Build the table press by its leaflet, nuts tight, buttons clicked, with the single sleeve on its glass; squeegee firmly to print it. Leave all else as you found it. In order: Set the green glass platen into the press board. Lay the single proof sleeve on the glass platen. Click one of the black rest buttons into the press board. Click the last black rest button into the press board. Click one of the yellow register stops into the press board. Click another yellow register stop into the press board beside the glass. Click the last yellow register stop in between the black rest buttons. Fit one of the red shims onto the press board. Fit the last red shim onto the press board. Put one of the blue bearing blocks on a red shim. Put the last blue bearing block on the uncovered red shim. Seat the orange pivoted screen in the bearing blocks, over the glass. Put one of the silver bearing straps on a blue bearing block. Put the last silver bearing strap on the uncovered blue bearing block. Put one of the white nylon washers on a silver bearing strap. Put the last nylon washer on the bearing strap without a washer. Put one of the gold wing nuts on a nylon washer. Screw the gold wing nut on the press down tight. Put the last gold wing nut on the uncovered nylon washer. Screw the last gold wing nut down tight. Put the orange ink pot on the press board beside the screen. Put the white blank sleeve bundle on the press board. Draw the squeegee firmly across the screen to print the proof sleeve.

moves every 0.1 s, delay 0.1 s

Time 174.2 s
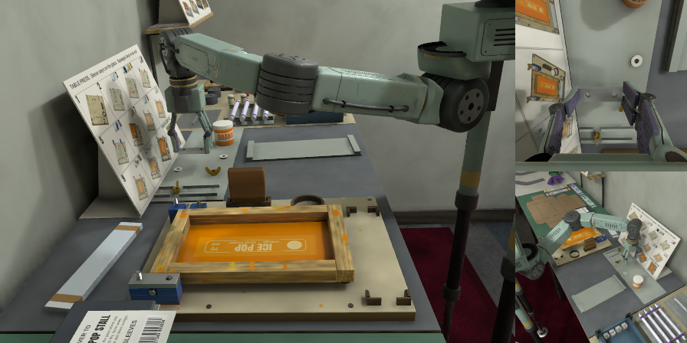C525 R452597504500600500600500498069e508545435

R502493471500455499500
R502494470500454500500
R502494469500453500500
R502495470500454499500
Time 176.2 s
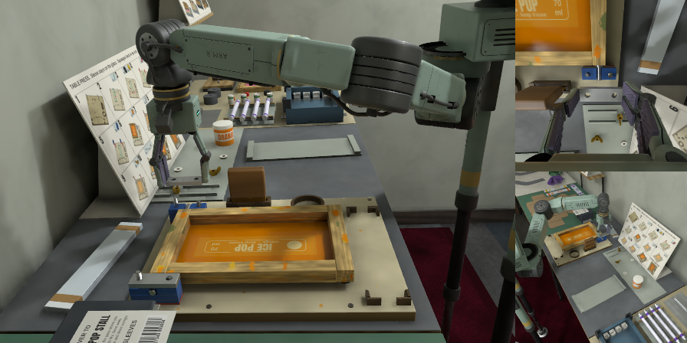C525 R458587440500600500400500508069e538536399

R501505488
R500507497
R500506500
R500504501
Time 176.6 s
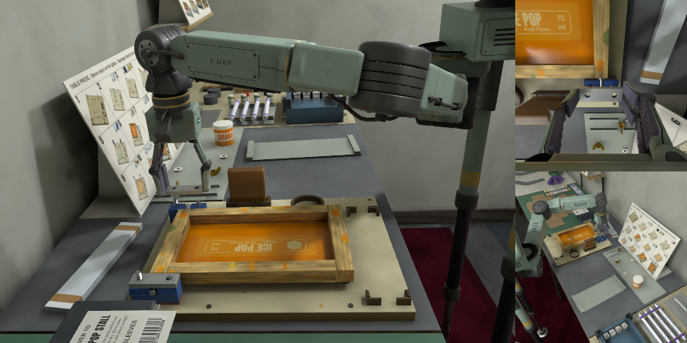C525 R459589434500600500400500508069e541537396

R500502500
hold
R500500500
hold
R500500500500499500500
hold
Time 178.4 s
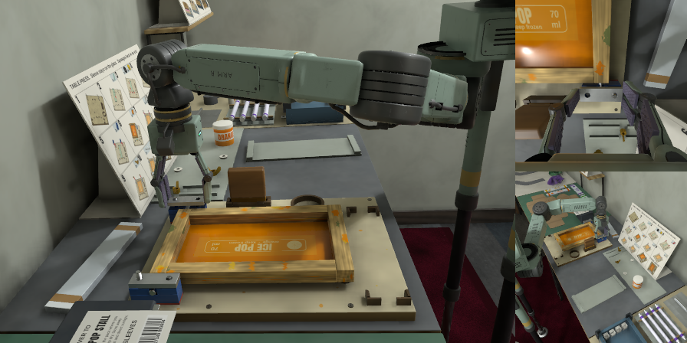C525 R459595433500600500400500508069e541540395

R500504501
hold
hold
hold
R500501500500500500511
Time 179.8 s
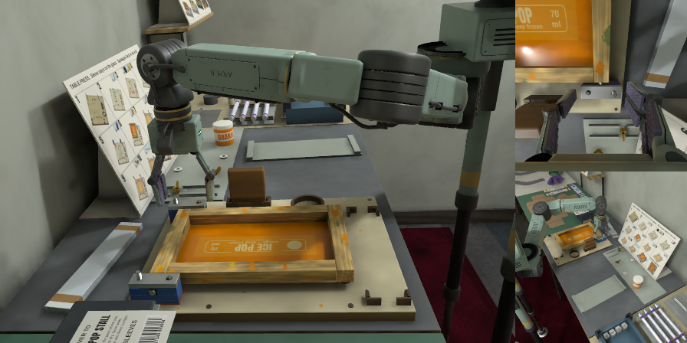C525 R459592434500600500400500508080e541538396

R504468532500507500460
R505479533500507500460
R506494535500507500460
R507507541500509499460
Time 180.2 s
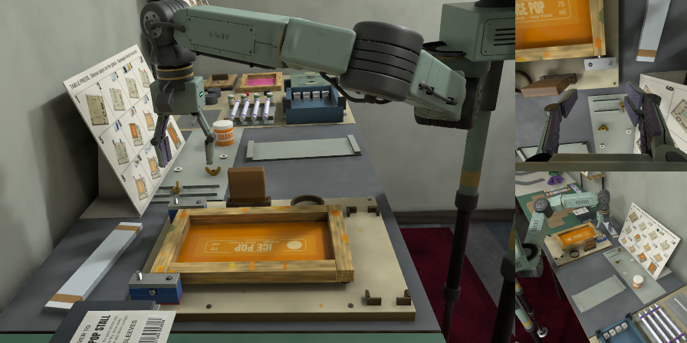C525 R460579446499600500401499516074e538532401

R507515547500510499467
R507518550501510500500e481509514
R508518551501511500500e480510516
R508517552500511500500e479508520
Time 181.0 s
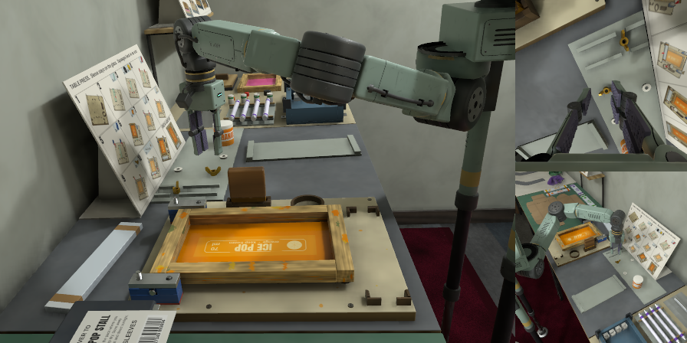C525 R466591487500600500411500545033e522536416

R508517551500509500500
R507516548501506501500
R506513540
R505510528
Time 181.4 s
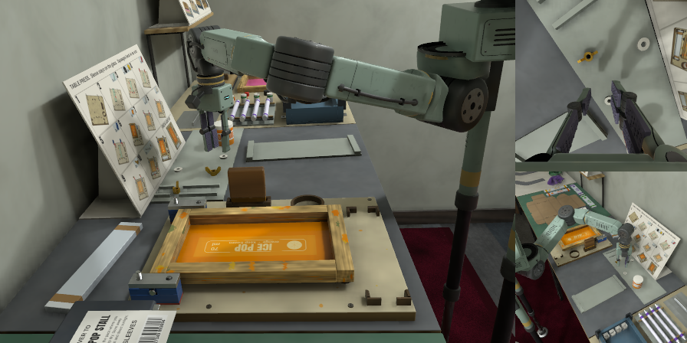C525 R468597506500600500417501556033e513538430

R502507514
R501507505
R500507501
R500506500
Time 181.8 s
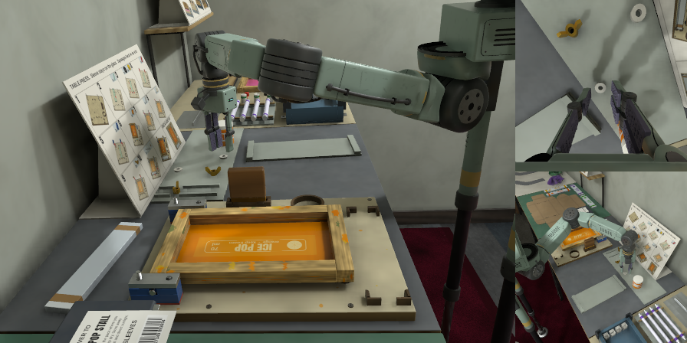C525 R470601516500600500418500557033e510540435

hold
R500501500
hold
hold
R500505499
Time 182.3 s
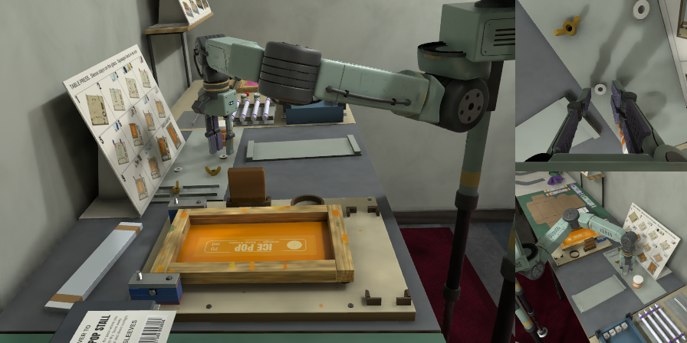C525 R470603517500600500418499557033e510541435

R500508498
R500508498
R500505499
R500504500
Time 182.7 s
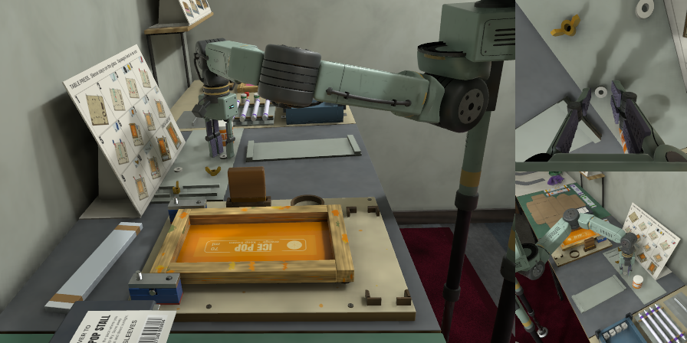C525 R470606516500600500418499557033e510542435

hold
hold
R500501500500500500478
hold
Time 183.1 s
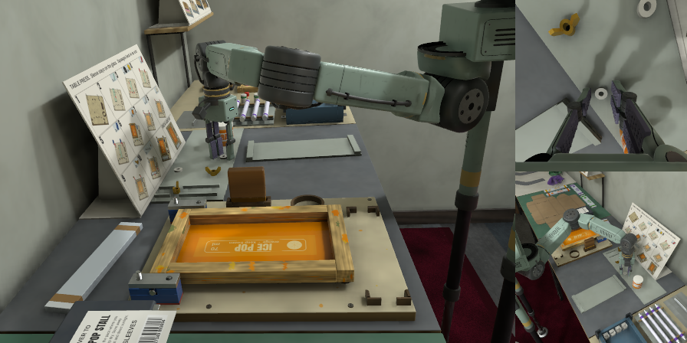C525 R470607516500600500418499557033e510542435

hold
hold
hold
hold
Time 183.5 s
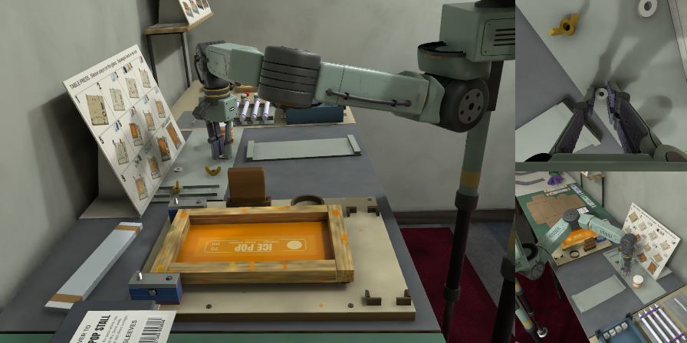C525 R470607516500600500418500557019e510542435

hold
R500500500500500500492
R500498498
R498490488
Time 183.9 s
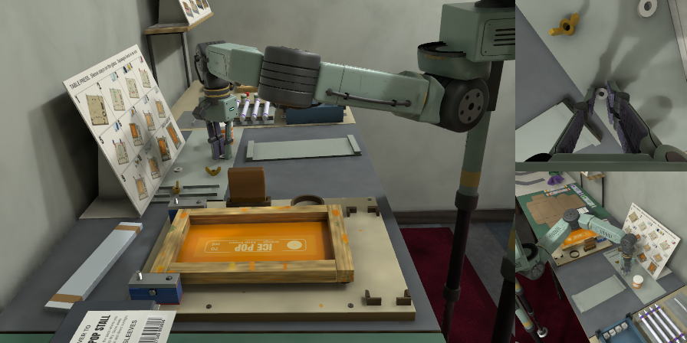C525 R470607516500600500418500557018e510542435

R495480476
R493476463e513494474
R492479454
R491482448
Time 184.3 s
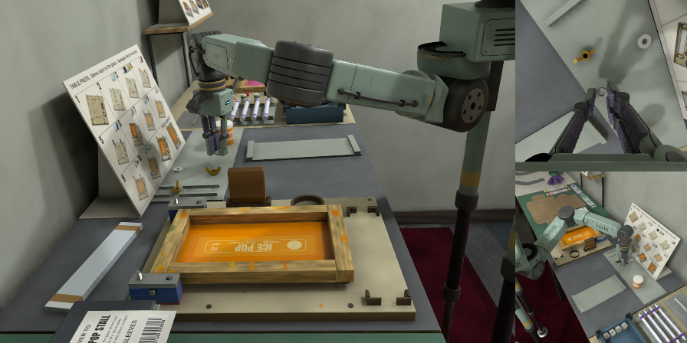C525 R468600507499600501418499557018e513540428

R491485447
R491488448
R491488448
R491488446
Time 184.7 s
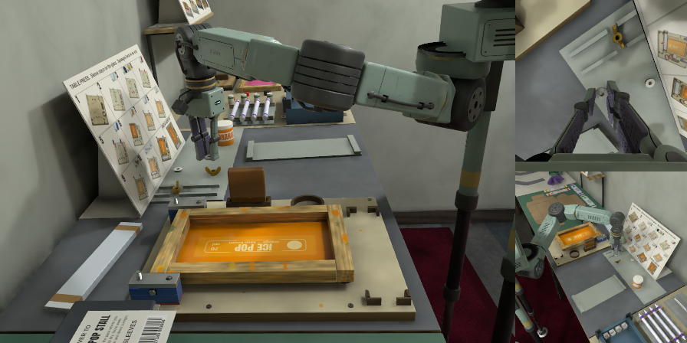C525 R465593484499600501418499557018e523538414

R491489446
R490489447
R490489447
R491489451
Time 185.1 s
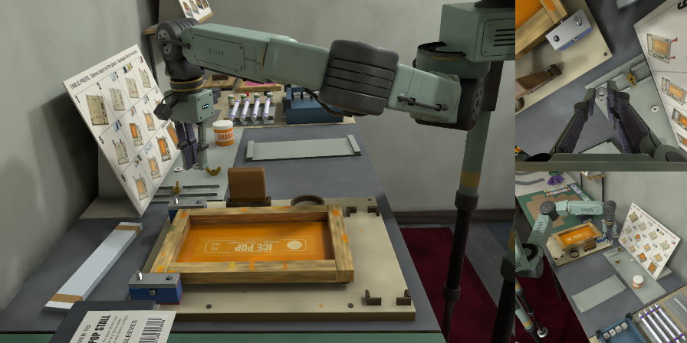C525 R461588458500600501418499557018e532537404

R492491454
R493494457e509504490
R493498460
R493500460
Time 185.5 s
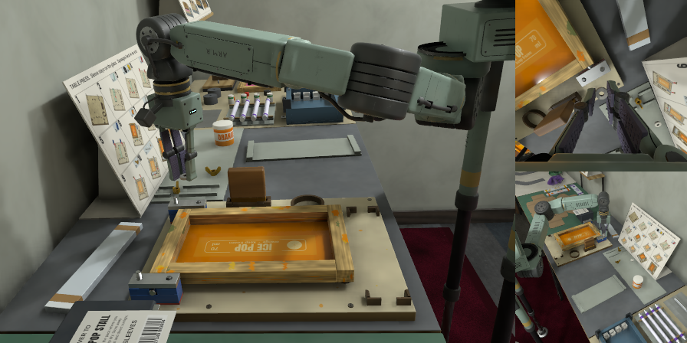C525 R459584441500600501418499557018e538538398

R492501459499499500500
R493501458
R493502458
R492503453
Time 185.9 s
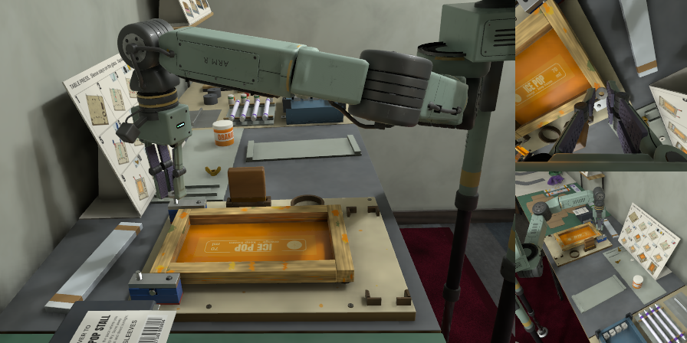C525 R456585421500600500417500556018e541540396

R491503449
R490503446
R490503445
R490503447
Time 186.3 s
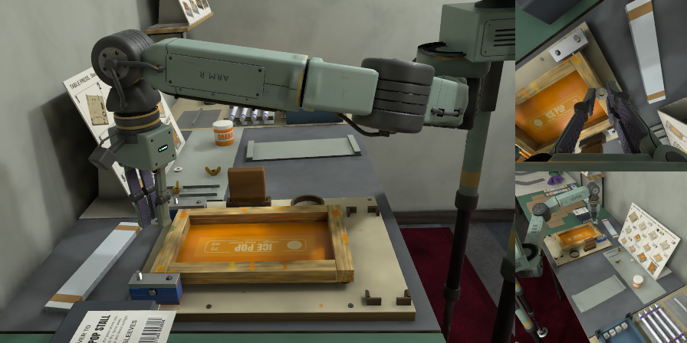C525 R453586398500600501417500556018e541542394

R491503452
R494502464
R496502476
R497504489
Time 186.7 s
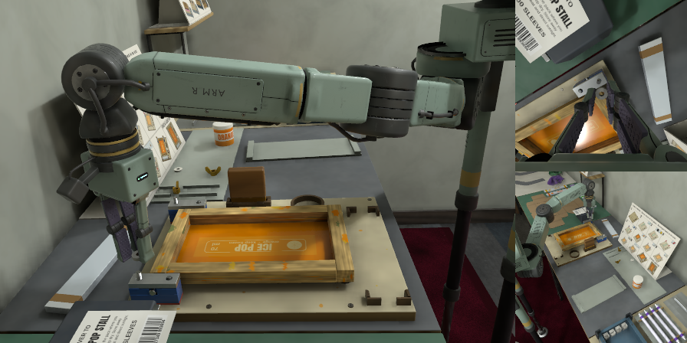C525 R450587381500600501417500556018e537544397

R498507497
R499507500
R500505500
hold
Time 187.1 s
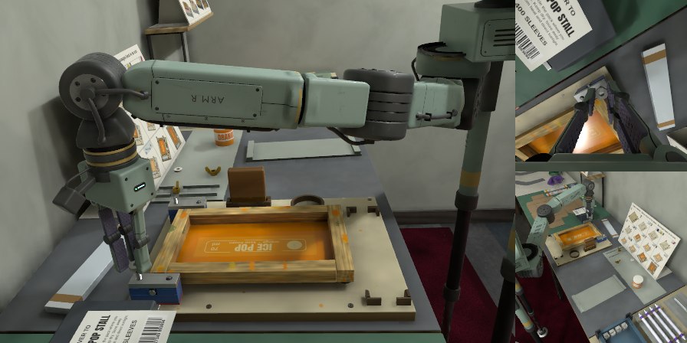C525 R449589378500600500417500556018e536545397

hold
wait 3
R500506500
R500511499
R500512499
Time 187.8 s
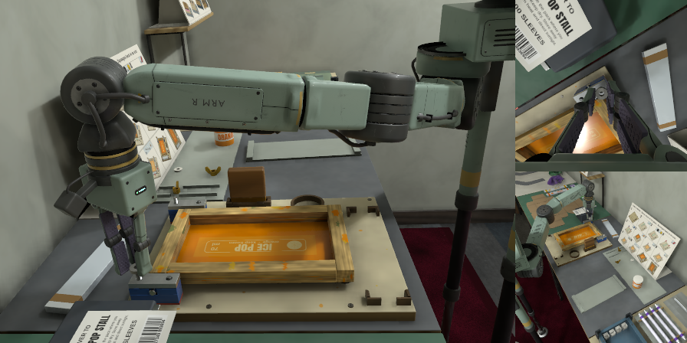C525 R450591378500600500417500556018e537546396

R500510500
R500505500
R500502500
hold
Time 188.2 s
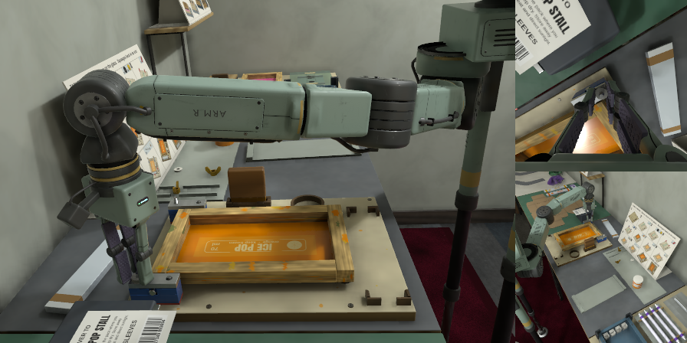C525 R449594378500600500417500556018e537547395

hold
R500501500500500500513
hold
hold
hold
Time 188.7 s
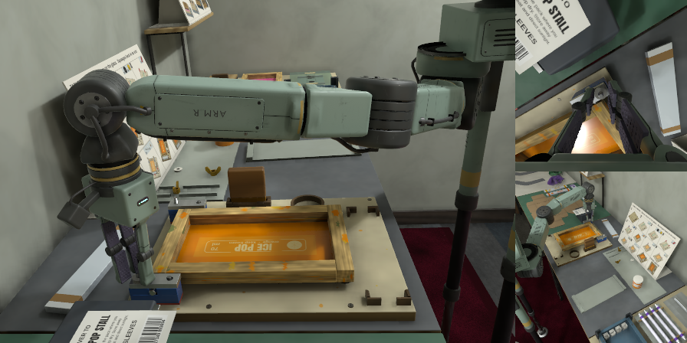C525 R449594378500600500417500556027e537547395

hold
hold
R500493500500501500500
R500478502500503500500
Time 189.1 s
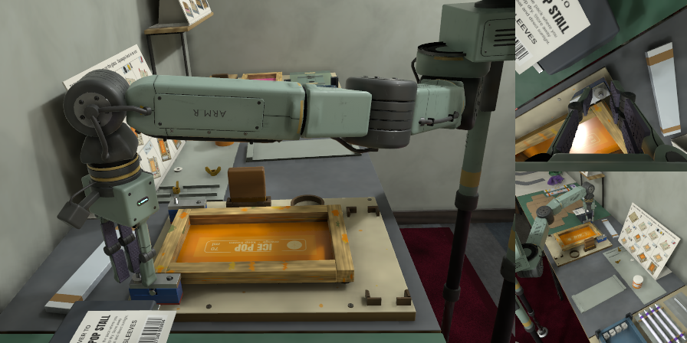C525 R449594378500600500417500557031e537547395

R500473513500513500500
R499483529500529500500
R498496539500540500500
R498498542500545500500
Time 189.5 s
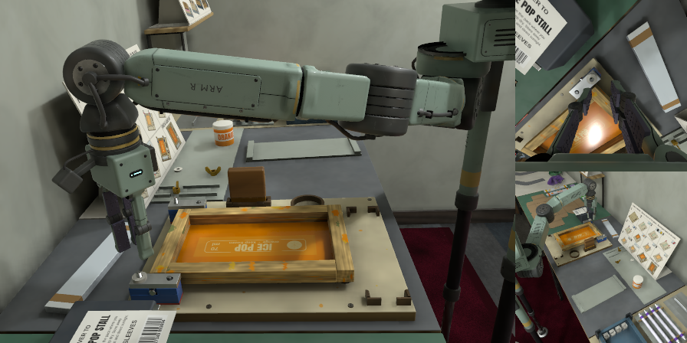C525 R449586387500600500437500578031e537544397

R499497542500545500500
R499498542500545499500
R499499542500544499500
R498499542501544500500
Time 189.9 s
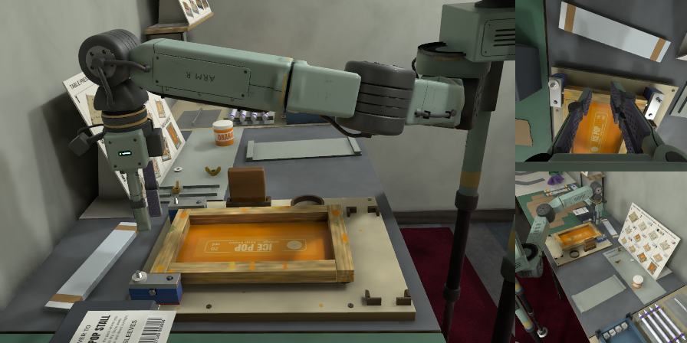C525 R448585405500600499500501600031e536543397

R498498541501544500500
R499498543501545500500
R499499543500545500500
R499500542500544500500
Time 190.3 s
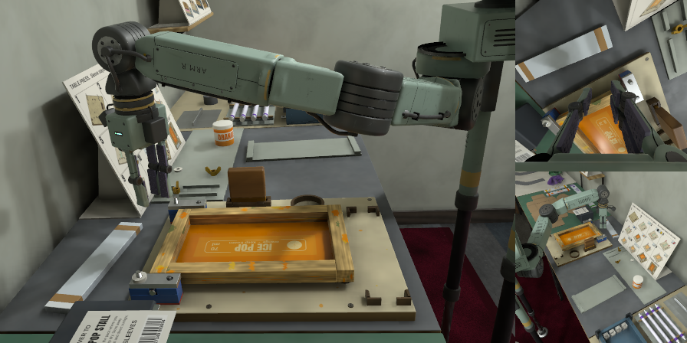C525 R447585423500600500562500579031e533544400

R498500540500543499500
R498500539500542499500
R499501538501540500500
R499503537501539500500e489498513
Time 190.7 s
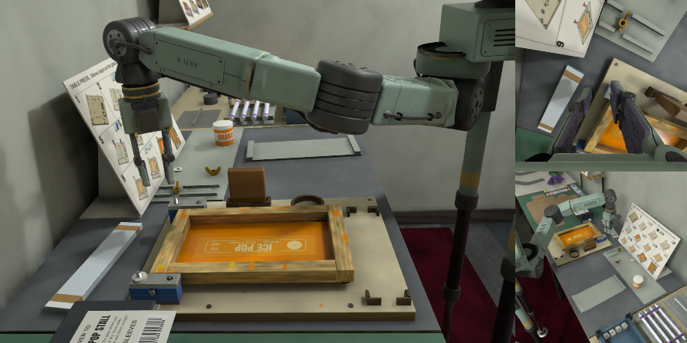C525 R446585440500600499596500526031e527544406

R499506537500540500500e488496515
R499510540500543500500e487501516
R499513542500544500500
R498513542500544500500
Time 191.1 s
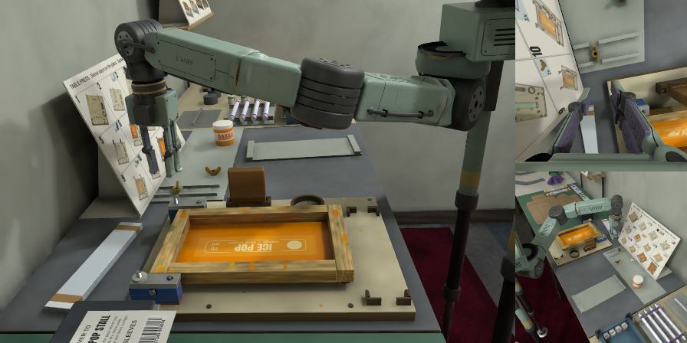C525 R445587455500600499596500473031e522544411

R498512542501545500500
R499512542501545500500
R499513543500543500500
R498513546500541500500
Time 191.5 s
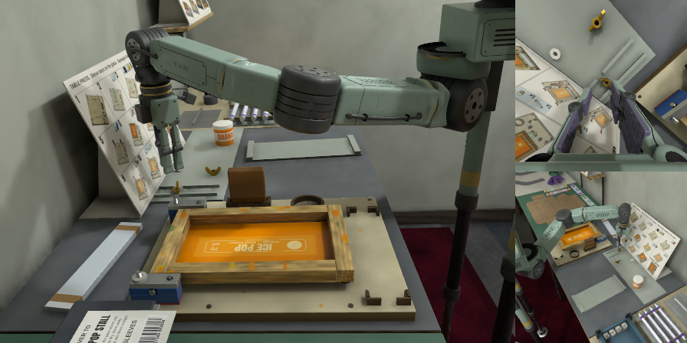C525 R444593475500600500553500415031e515548420

R498513546500531500500
R499514547500517500500
R499512540
R499508527501501501500
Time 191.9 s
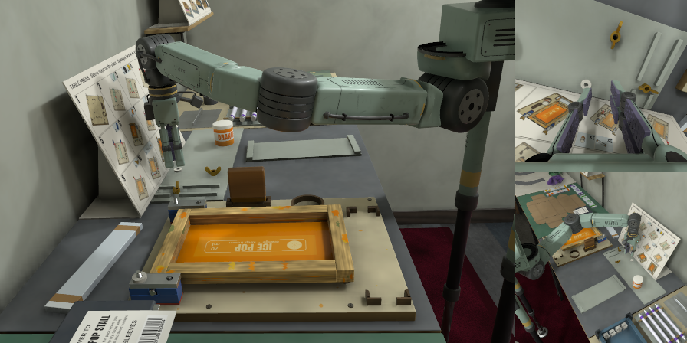C525 R443599495501600499517499402031e508551433

R499506515
R500507506
R500508501
R500506500
